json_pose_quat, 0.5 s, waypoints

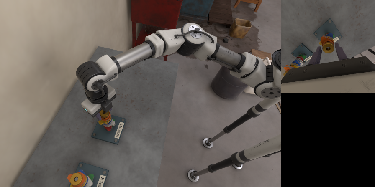R 709 441 175, 0 0 -100, -8 -100 0, 45. Base. Camera 448 601 753, 29 -46 -84, -82 -58 4
{"arm": {"position": [0.709, 0.441, 0.175], "rotation": [0.001, 0.999, -0.038, 0.000], "gripper": 0.045}, "base": [0.000, 0.000, 0.000]}

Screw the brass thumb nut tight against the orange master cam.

{"arm": {"position": [0.709, 0.440, 0.175], "rotation": [0.001, 0.862, 0.508, 0.000]}}
